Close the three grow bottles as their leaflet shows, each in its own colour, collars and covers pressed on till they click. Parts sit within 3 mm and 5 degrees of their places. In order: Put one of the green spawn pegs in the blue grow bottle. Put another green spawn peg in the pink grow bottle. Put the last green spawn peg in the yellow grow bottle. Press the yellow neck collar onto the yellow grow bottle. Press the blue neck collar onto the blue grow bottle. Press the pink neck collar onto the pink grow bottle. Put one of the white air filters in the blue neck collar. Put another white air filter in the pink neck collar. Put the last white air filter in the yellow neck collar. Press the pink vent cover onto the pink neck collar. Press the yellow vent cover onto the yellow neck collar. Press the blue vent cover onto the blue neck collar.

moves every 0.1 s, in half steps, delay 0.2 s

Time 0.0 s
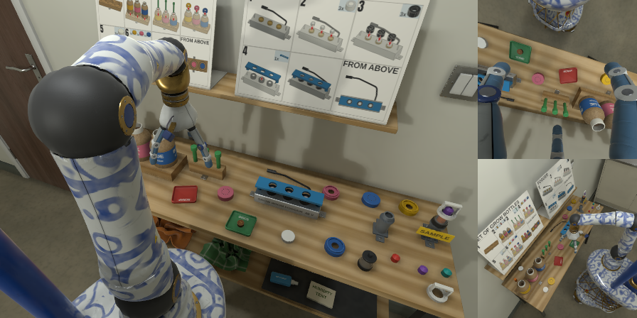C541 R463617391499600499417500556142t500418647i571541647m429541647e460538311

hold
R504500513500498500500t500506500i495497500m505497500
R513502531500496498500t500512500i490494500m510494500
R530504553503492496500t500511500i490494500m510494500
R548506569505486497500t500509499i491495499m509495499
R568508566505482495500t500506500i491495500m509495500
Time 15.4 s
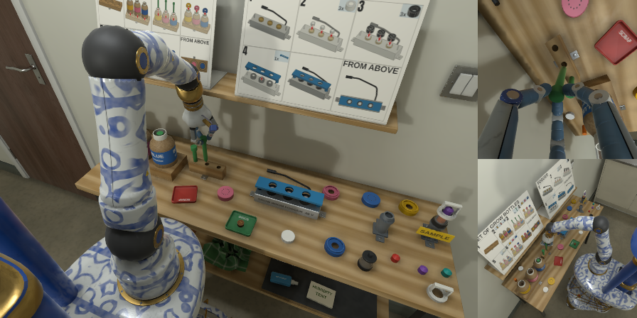C541 R468641440508598520402511485019t500482646i514509647m485509646e451542358

R427418490497502495500t500513494
R420422505
R416428521496500499500
R410432528
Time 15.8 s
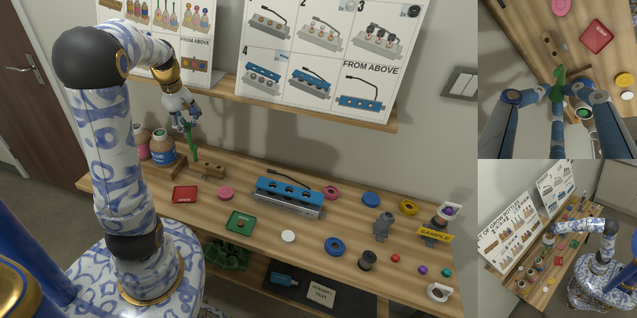C541 R455624436512597519402515486019t500482646i514509646m486509646e447539347

R405440535
R402454539500500502500
R398472544501500504500
R397488546
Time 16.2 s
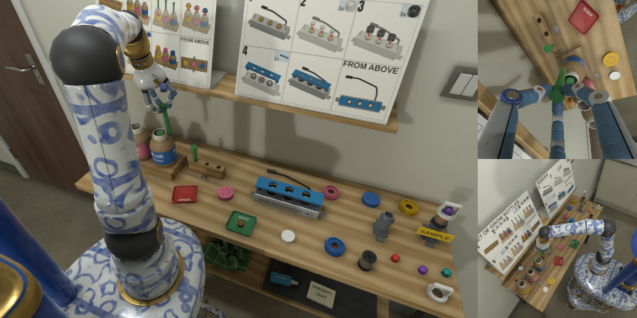C541 R436611442512598518402515485019t500482646i514509646m486509646e445539350

R397504548501500504500
R403516545503500507500
R421518536i485488491m513490493
R443516525503498505500
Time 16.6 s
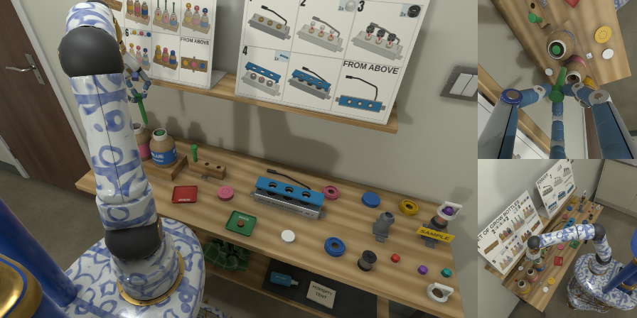C541 R415609451510598518402513486019t500482646i514508646m486509646e440543362

R469510513
Rt500510496i490491494m508493495
hold
hold
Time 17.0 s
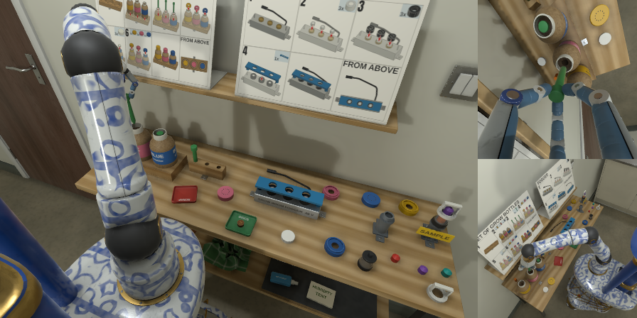C541 R405612456508598519402511485019t500482646i515508647m486509646e435547370

R504516503496500499500i489492494
R505536505494500499500
R503554505
R500560500498500502500
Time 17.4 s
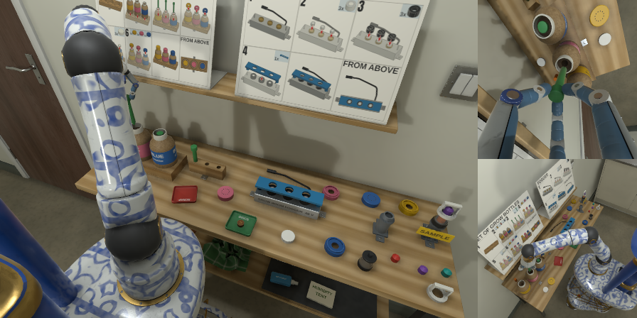C541 R405614456508598518402511485019t500481647i515508647m485508646e435547371

R500564498t500512495i489491494m509492495
R500566500500500500500t500513494i487490493m510491494
R500558500t500514493i486489491m512490493
R500546500t500515493i485489491
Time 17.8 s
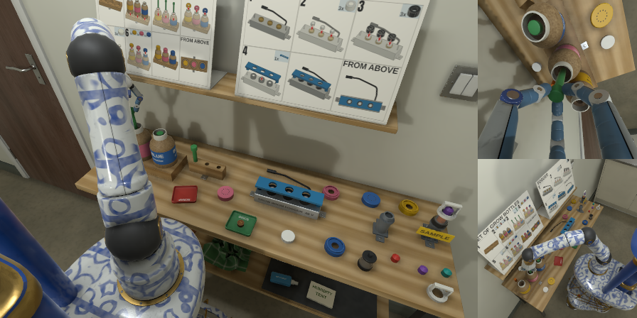C541 R406627456507598516402510485019t500481647i515508647m485508646e435549373

R502538500t500513494i487490493m510491494
R500532500t500510495i490492494m507493496
R500518500
R500506500t500511495
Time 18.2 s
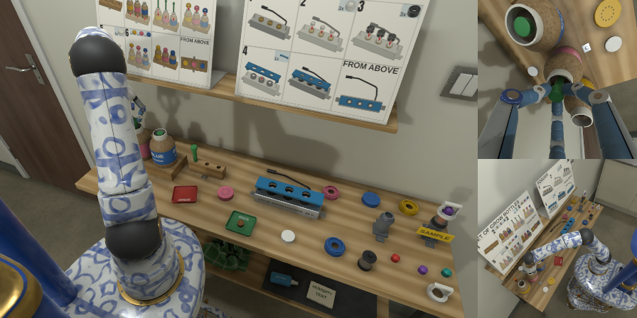C541 R406637456508598516402510485019t500481647i515508647m485508646e435551376

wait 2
Rt500509496i493494496m506495497
R500500500t500503499i497498499m502498499
Rt500499500i501500500m499500500
Rt500499500i501500500m499500500
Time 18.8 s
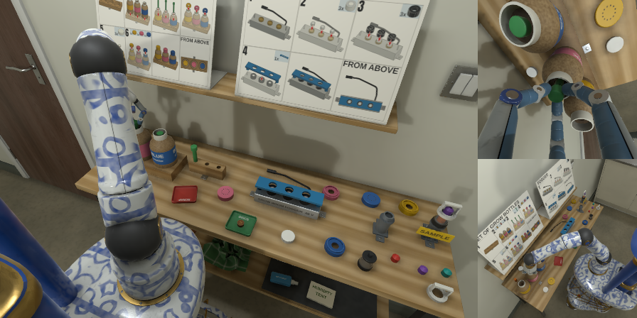C541 R406639456508598516402510485020t500481647i515508647m485508646e435551376

Rt500498500i502501500m498501500
R500496498t500498500m498501500
R502480498t500495500i506504500m495503500
R507460497t500491500i509506500m492505500
R528454490t500493499
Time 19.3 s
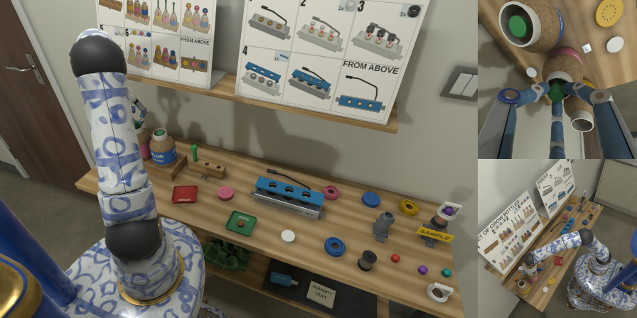C541 R406638456508598516402510485025t500478647i517509647m483509646e435551376

R554462482502500500500m495503500
R579480472t500499500
R597500467502500498500
R602516468502500498500m499501500
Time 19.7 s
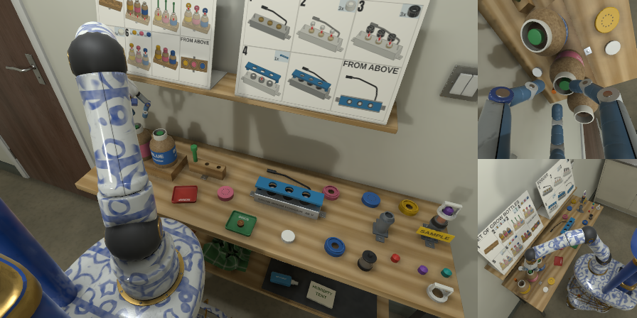C541 R411630454508598517402510485042t500470646i525515647m475514646e438547371

R604524470504500499500
R602534474
R599544480
R595554487
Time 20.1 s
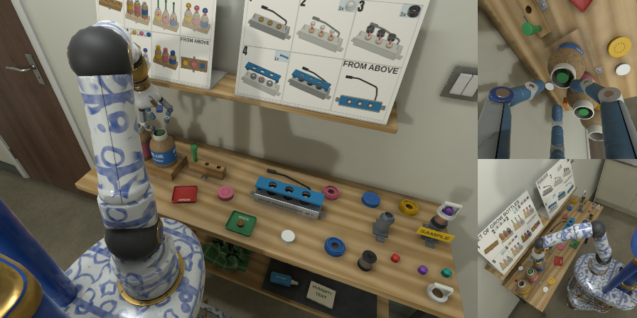C541 R432633448508598520402511485044t500470647i526515647m474515646e444542361

R584556493
R565548496498500500500
R547536498e507508517
R524518500
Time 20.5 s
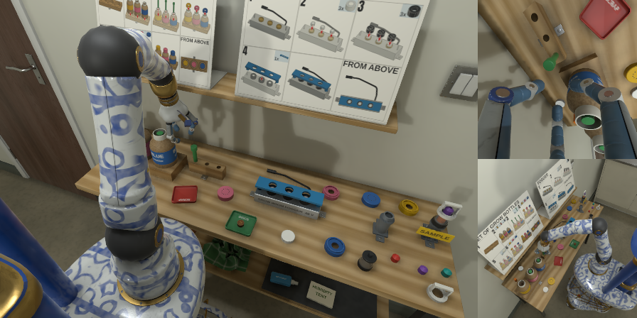C541 R451643445507598520402511485044t500470647i526515647m474515646e449542361

R508506499
hold
hold
hold
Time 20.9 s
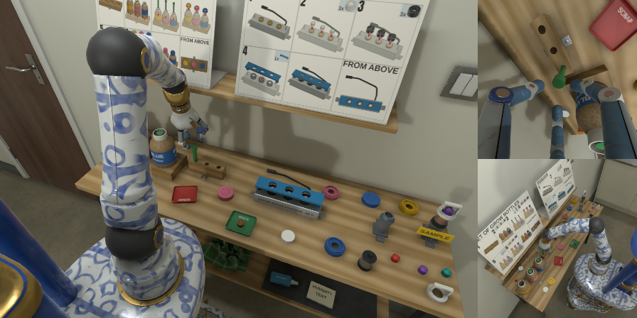C541 R458648445507598519402510485044t500470647i526515647m474515646e450544363

hold
hold
R500498502
hold
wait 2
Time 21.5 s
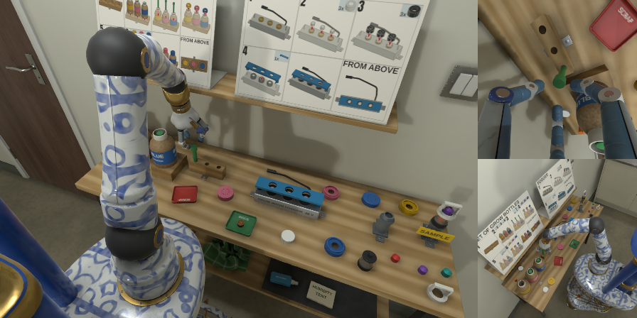C541 R458648445508598519402511485044t500470647i526515647m474515646e450544363

R500520502t500504500i497498499m504498500
R501540504t500504499i494497498m504498499
R501544504t500502500i497498500m501499500
R500536502t500502499i497498499m502499499
R500520500t500507498i493496497m508495497
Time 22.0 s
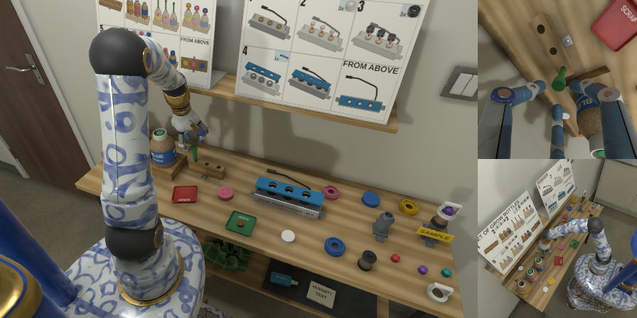C541 R458652445508598519402511485039t500473647i523514646m476514646e451545366

Rt500501500i498499500m501499500
R500500500t500504499i494497498m505497498
Rt500497501i505503502m497502502
R500500500t500500501i501500502m499501502
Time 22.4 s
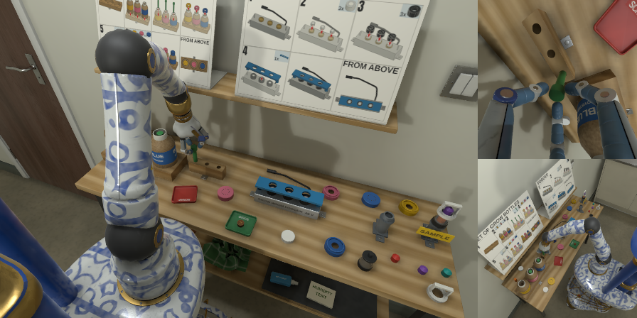C541 R458657446508598519402511485028t500477645i518510645m481511644e451546369

Rt500502501i499499502m501500502
Ri497498501
Rt500504500i495497500m504498500
Rt500504500i495497500m504497500
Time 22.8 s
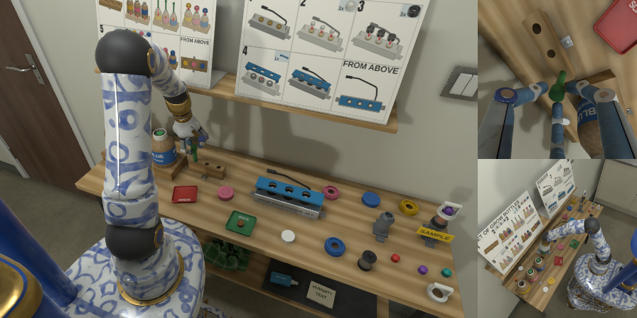C541 R458657446508598519402511485031t500477646i519511647m480512647e451546369

Rt500505500i497498500m504497500
Rt500499500i500500499m504497500
Rt500501500i498498499m501500500
Rt500506498i491494496m506496497
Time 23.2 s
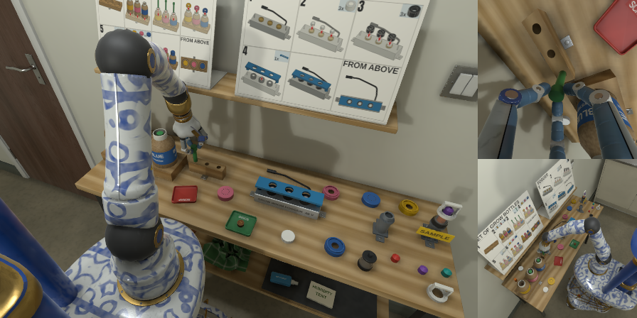C541 R458657445508598519402511485022t500480647i516510648m484509647e451546369

Rt500511495i486491493m510494494
R500496500t500511495m511494494
R500480500
R500462500
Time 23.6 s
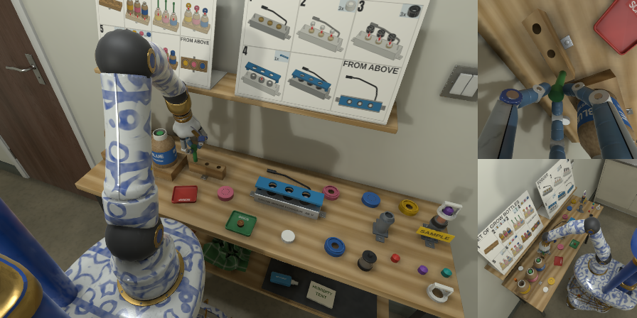C541 R458657445508598519402511485020t500480647i514509647m485508646e451546369

R500450498
R500444498
R493440493t500511495i487491493m511493494
R481436483500500498500t500512495i486490492m512492493
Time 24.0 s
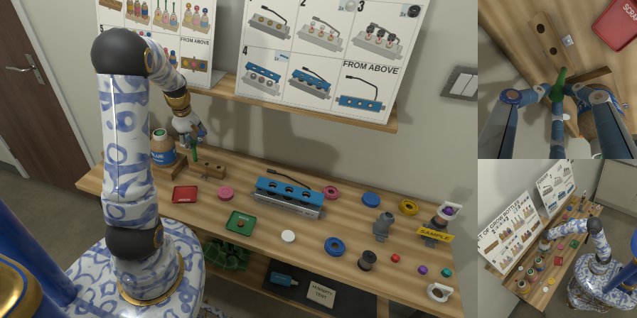C541 R458650445508598519402511485019t500481647i514509647m486508646e451544365

R462432470496500497500t500511495i487491493m511493494
R445428463492500497500t500512495i486490492m512492493
R433428465490500496500t500513494i485489491m514492492
R426430470488500496500t500514493i484488490
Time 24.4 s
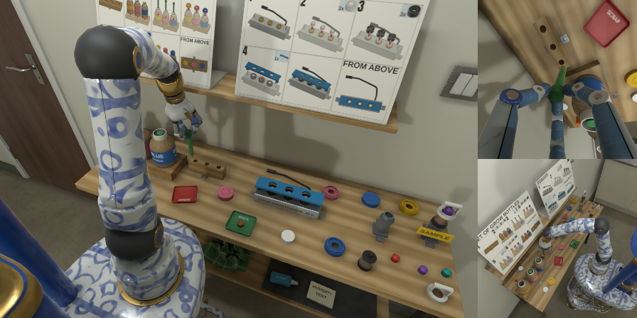C541 R454637442509598519402512485019t500481646i514509647m486508646e449541356

R418434481488500498500t500514494m514491492
R412440494488502500500
R407450511
R405460523495500503500
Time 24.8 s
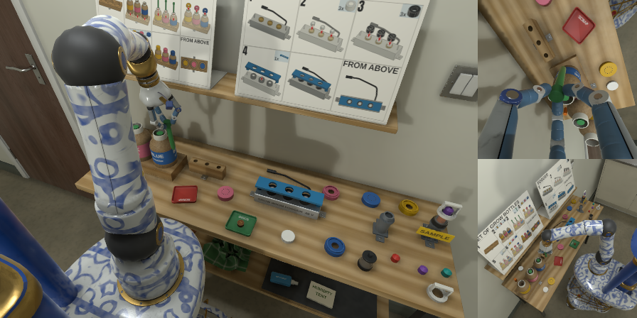C541 R439622435511599513402513484019t500481646i514509647m486508646e445539350

R403466535499500504500
R404474543501500504500
R405480551504500503500
R408484556506500503500
